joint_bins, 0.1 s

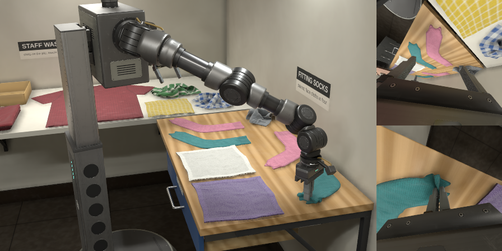R joints 65 40 -137 16 -38 46 -14, 510 -671 815, 0 0 -100, -92 -39 0, 4. L joints 58 77 -73 125 -50 2 63, 403 321 1005, 19 -54 -82, 94 34 0, 110. Torso joints 844. Base. Camera -364 -1725 1608, 36 86 -37, 92 -40 -3

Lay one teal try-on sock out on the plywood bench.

136 134 142 140 112 113 114 13 128 128 128 128 128 128 128 255 128 128 128 128
